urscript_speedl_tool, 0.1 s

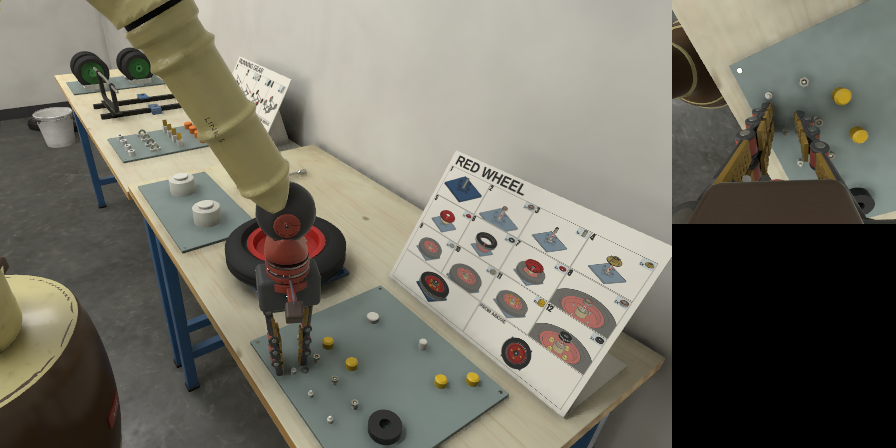R -61 592 553, 0 100 0, 97 0 24, 28. Base. Camera 612, 1 52 86, 100 -3 0

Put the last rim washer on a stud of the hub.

speedl(in_tool([-0.011, 0.004, 0.006, 0.00, 0.00, 0.00]), a=5)
rq_move(201)
set_base([0.000, 0.000, 0.00])
